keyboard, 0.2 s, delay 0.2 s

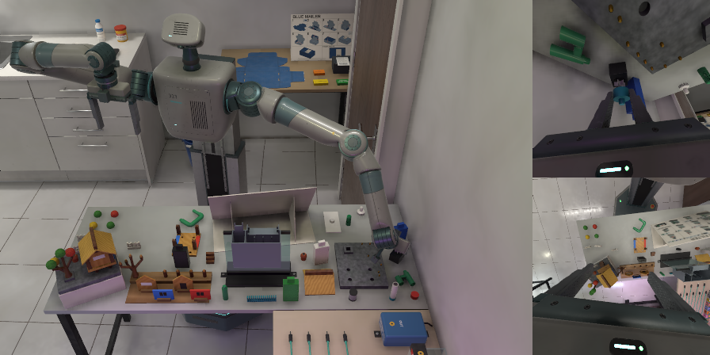R -517 907 1392, 0 100 0, 97 0 -26, 128. L 485 1410 1305, 42 73 54, -79 0 61, 36. Base. Camera 1491, -1 63 77, 100 2 0

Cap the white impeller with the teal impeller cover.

L> a1 f2 s2 x36
